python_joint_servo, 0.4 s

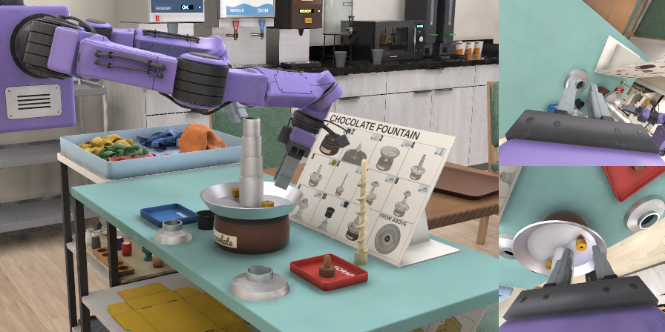R joints 73 53 99 70 -40 -120 -90, 519 -344 166, -33 20 -92, -53 -85 0, 40. L joints 89 22 79 46 -31 -77 -133, 684 111 229, 9 -53 -84, 15 -83 54, 26. Torso joints 823. Base. Camera -310 -1543 537, 51 83 -23, 85 -53 0
right.servo_j([1.281, 0.918, 1.727, 1.229, -0.692, -2.101, -1.563])
right.gripper.move(0.040)
left.servo_j([1.562, 0.381, 1.375, 0.802, -0.540, -1.345, -2.323])
left.gripper.move(0.026)
torso.move(0.823)
base.move(0.000, 0.000, 0.000)

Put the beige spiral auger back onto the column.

right.servo_j([1.331, 1.064, 1.819, 1.437, -1.185, -1.880, -1.603])
right.gripper.move(0.037)
left.servo_j([1.560, 0.380, 1.375, 0.800, -0.541, -1.343, -2.325])
torso.move(0.825)
